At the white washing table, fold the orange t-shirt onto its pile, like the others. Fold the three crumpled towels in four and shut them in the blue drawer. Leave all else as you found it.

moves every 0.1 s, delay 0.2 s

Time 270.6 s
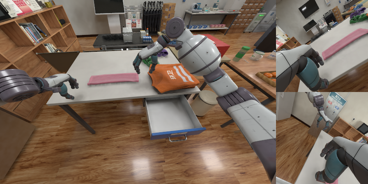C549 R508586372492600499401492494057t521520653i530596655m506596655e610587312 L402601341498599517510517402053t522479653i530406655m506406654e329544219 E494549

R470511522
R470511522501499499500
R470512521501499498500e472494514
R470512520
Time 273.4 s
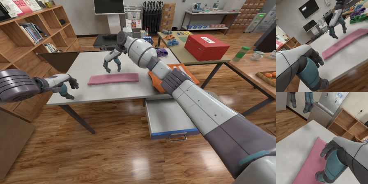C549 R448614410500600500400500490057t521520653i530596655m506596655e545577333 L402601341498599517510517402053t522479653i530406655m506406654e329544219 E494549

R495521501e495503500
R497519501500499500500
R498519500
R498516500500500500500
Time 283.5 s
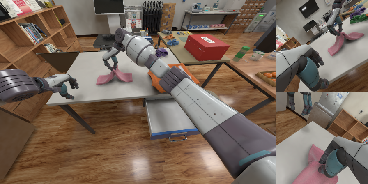C549 R446608409500600500401500490002t517540653i526562654m506563654e542574333 L402601341498599517510517402053t522479653i530406655m506406654e329544219 E494549

R501477498
R502478498
R503479498
R503478498
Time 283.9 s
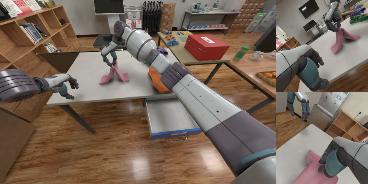C549 R446599409500600500401500490002t517540653i526562654m506563654e543570335 L402601341498599517510517402053t522479653i530406655m506406654e329544219 E494549

R503477497
R503477497
R504478496
R504479496
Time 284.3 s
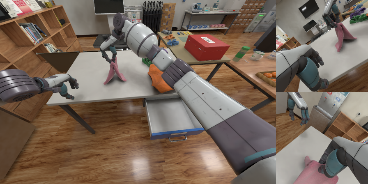C549 R447590408500600500401500490002t517540653i526562654m506563654e545566336 L402601341498599517510517402053t522479653i530406655m506406654e329544219 E494549

R504481497
R503483497
R503487498
R502490498
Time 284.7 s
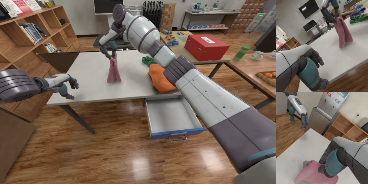C549 R449582406500600500401500490002t517540653i526562654m506563654e546563337 L402601341498599517510517402053t522479653i530406655m506406654e329544219 E494549

hold
hold
hold
R500500500
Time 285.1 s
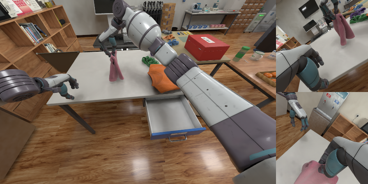C549 R450577406500600500401500490002t517540653i526562654m506563654e547562337 L402601341498599517510517402053t522479653i530406655m506406654e329544219 E494549

hold
hold
hold
hold
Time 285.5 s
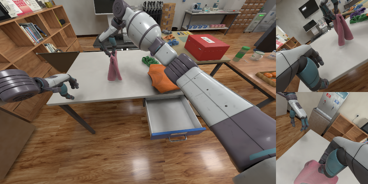C549 R450577406500600500401500490002t517540653i526562654m506563654e547562337 L402601341498599517510517402053t522479653i530406655m506406654e329544219 E494549

hold
hold
hold
hold
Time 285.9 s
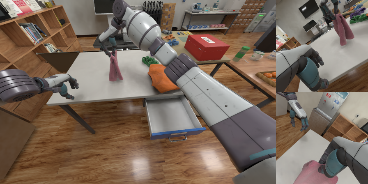C549 R450577406500600500401500490002t517540653i526562654m506563654e547562337 L402601341498599517510517402053t522479653i530406655m506406654e329544219 E494549

hold
hold
hold
hold
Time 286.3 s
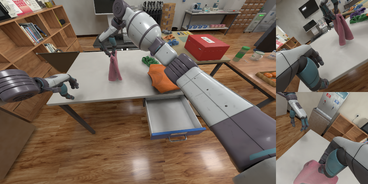C549 R450577406500600500401500490002t517540653i526562654m506563654e547562337 L402601341498599517510517402053t522479653i530406655m506406654e329544219 E494549

hold
hold
hold
hold
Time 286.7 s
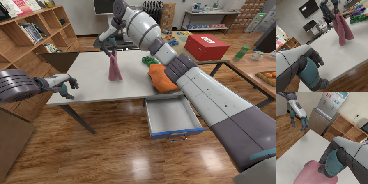C549 R450577406500600500401500490002t517540653i526562654m506563654e547562337 L402601341498599517510517402053t522479653i530406655m506406654e329544219 E494549

hold
hold
hold
hold
